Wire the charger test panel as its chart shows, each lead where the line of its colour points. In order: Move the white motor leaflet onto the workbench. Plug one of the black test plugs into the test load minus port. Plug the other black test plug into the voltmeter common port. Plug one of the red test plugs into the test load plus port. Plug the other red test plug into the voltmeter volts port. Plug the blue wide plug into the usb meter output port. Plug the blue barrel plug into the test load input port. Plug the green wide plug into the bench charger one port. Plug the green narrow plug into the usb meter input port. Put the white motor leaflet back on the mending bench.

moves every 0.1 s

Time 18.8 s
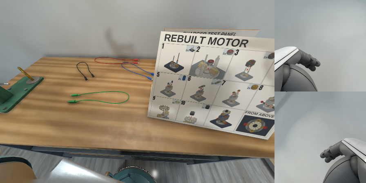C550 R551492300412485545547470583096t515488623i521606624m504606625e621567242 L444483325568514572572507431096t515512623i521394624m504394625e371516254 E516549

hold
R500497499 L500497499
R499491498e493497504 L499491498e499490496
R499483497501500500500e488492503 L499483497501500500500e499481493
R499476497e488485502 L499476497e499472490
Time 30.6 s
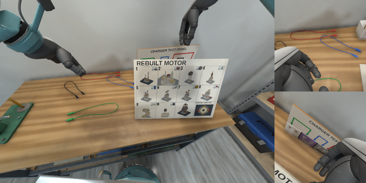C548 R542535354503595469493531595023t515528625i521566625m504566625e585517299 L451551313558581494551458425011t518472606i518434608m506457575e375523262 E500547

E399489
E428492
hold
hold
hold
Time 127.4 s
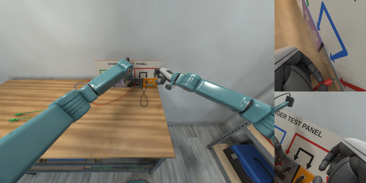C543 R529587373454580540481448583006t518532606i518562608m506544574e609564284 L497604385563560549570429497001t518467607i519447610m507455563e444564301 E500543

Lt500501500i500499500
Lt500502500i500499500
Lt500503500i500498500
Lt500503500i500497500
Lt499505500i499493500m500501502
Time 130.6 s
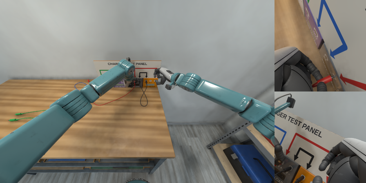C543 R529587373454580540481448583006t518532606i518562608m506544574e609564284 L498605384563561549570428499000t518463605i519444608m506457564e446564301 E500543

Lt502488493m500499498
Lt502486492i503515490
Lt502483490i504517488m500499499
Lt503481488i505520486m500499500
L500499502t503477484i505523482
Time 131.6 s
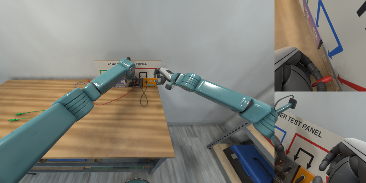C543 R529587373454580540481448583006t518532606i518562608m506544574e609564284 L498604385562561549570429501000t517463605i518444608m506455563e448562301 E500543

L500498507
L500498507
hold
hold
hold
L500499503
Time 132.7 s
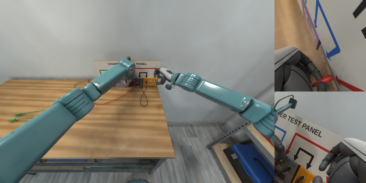C543 R529587373454580540481448583006t518532606i518562608m506544574e609564284 L498604386562561549570428501000t518463605i519444608m506455563e448562301 E500543

R504498496498504500500t500497500i500502500 L501500499t503481487i505520484
R509497492497509501500t500496500i500503500 L501500500t501493497i502508496
R513496488495513502500i499503500 Lt500501500i500500501
R516496485494516502500 L500499501t500501500i500499500
R517495485494517502500 L498497500t499502500i499498500
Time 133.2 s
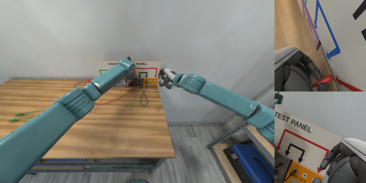C543 R536585367461582542500454589011t517529606i517566608m506544574e611567280 L498604386562561549570428501001t518464606i519442609m506455563e448562301 E500543

R518494485495518503500 L494493497t500502499i500498499
R518495485495518504500 L486487491500501500500t500504500i499497499
R518495486495518504500 L480483486500503501500t500502500e466502500
R518496487494518504500 L475481481499507503500m500501505
R518497488494517504500e501497500 L474480477499512504500t500500501m500501506
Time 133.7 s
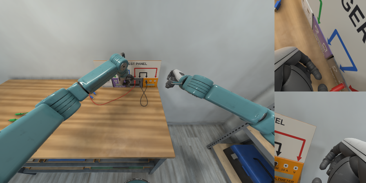C543 R546583360469583546533464587011t518529606i517566608m506544574e613569278 L489596379564563545572430496005t518467606i518438608m506456565e435563301 E500543

R518498489495517504500e501497501 L475481475500515505500m500500506
R518498490496518504500 L476482475500516506500m500500506
R518498491496518505500 L476483475500517506500m500501505
R518499492496517506500 L476483476501518506500
R518501493496517506500 L477483475501518506500m500500502
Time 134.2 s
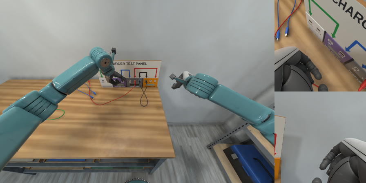C543 R556581355476584548562475574011t518529606i517566608m506544574e613568278 L476587364567570526574439473005t518467607i518438608m506457573e416562297 E500543

R518502495497517505500 L477483475501517506500
R518503497497518505500 L477483476501517506500
R518503499497518506500 L477483476502517505500
R518504500498517507500e497501502 L478483475502517505500
R519506502499517507500e497501502 L478483475503517505500
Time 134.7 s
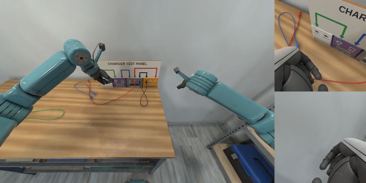C543 R566583354482584551585487551011t518529606i517566608m506544574e611570279 L464578350565576508568448448005t518467607i518438608m506457574e401559290 E500543

R519506503499518506500 L478483475503516505500
R518507503499518506500 L478484476503516505500e474489483
R517506503500517506500 L480486479503515504500
R517505503500515506500 L483487481503513503500
R513504502500512505500 L486489484502511503500
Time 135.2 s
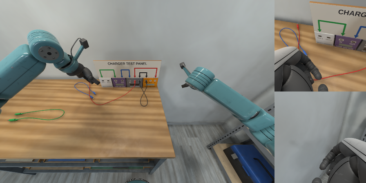C543 R575586356488583555597498524011t518529606i517566608m506544574e609572280 L453570338559581497555457428005t518467607i518438608m506457574e389554281 E500543

R509503501501508503500 L488492487501509502500
R505502501501504501500 L493495493501505501500
R502501500500502500500
L500500500
hold
B500501500
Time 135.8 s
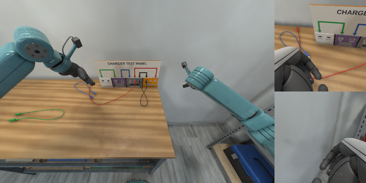C543 R577587356490582556598500518011t518529606i517566608m506544574e608573280 L451568335558581494551458425005t518467607i518438608m506457574e385553278 E500543

B501505502
B502512507
B504522512
B506531517
B507538521
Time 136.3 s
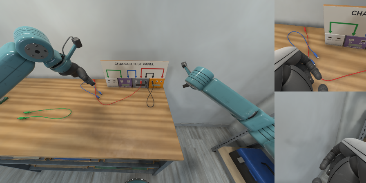C543 R577587356490582556598500518011t518529606i517566608m506544574e608573280 L451568335558582494551458425005t518467607i518438608m506457574e385553278 E500543

B508545524
B509551528
B510557531
B511561533
L499500500 B511564535
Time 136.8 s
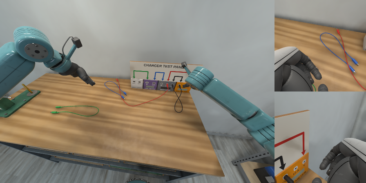C543 R577587356490582556598500518011t518529606i517566608m506544574e608573280 L451568335558581494551458425005t518467607i518438608m506457574e385553278 E500543

B511566537
R500499500 B511567537
B511566536
B511565535
B511562534
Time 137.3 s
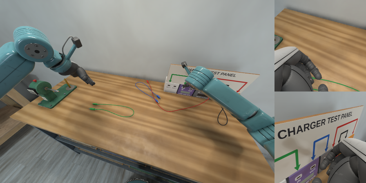C543 R577587356490582556598500518011t518529606i517566608m506544574e608573280 L451568335558581494551458425005t518467607i518438608m506457574e385553278 E500543

B510558532
B509553529
B508547526
B507540522
B506532518
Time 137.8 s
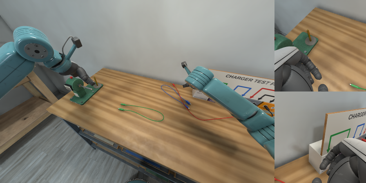C543 R577587356490582556598500518011t518529606i517566608m506544574e608573280 L451568335558581494551458425005t518467607i518438608m506457574e386553278 E500543

B505524513
B503515509
B501507504
hold
hold
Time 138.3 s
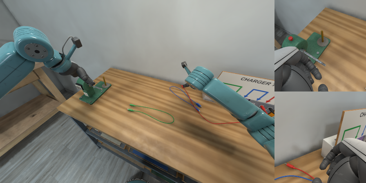C543 R577587356490582556598500518011t518529606i517566608m506544574e608573280 L451568335558581494551458425005t518467607i518438608m506457574e385553278 E500543

hold
hold
R503507508500501500500t500502500i500498500
R507514517i500497499
R510521526500502500500t500506498i501494497m500499498
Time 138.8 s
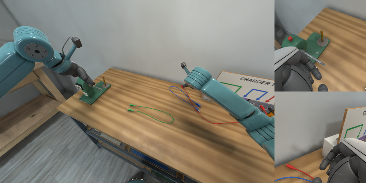C543 R579590360490582556599500517009t518530606i518564608m506544574e607574280 L451568335558581494551458425005t518467607i518438608m506457574e385553278 E500543

R512524531500503500500t500501499i500498499m500499500
R513526533500503500500t501504498i501496498m500500498
R513526533501503500500t500498501i500502501m500500501
R514527533501503500500e485500511
R514527533501503500500
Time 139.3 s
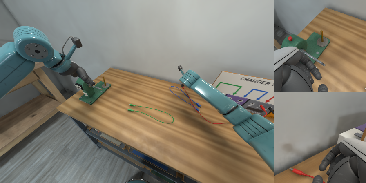C543 R586603377493582556599500511006t518532606i518562607m507543573e600576285 L451568335558581494551458425005t518467607i518438608m506457574e385553278 E500543

R513526532501502500500
R511525530501502500500
R508523522
R504520514
R502516508501501499500
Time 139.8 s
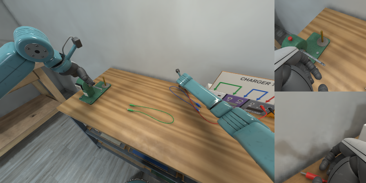C543 R591616390495582557600500508007t518531606i518563607m507543574e589576291 L451568335558581494551458425005t518467607i518438608m506457574e385553278 E500543

R500513505
R499507502500500500500
R500502500
hold
hold
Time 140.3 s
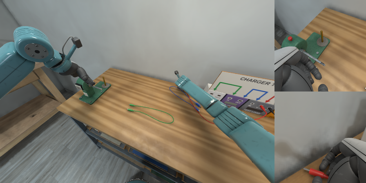C543 R591619391495582557600500508007t518531606i518563607m507543574e587576292 L451568335558581494551458425005t518467607i518438608m506457574e385553278 E500543

R500501500i499500501
Rt500504501i500496501
hold
Rt500504500i501495500
Ri500495500
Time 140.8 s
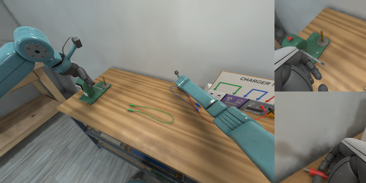C543 R591619391495582557600500508002t518534607i518559608m507543574e587576292 L451568335558581494551458425005t518467607i518438608m506457574e385553278 E500543

Rt499502500i500495500
Rt499498500i500499500
Rt500502498i501496498m500500499
Rt500506496i501493496m500500497
Rt501509495i502492495
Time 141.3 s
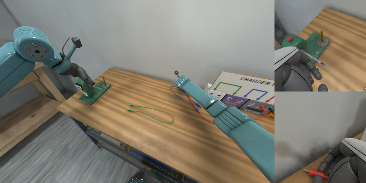C543 R591619391495582557600500508000t518535606i519555607m507543573e587576292 L451568335558581494551458425005t518467607i518438608m506457574e385553278 E500543

Rm500500497
Ri501492496m500500497
Rt500506498i500494498m500500497
Rt500505498i501495498m500500497
Rt500506497i501494497m500500497
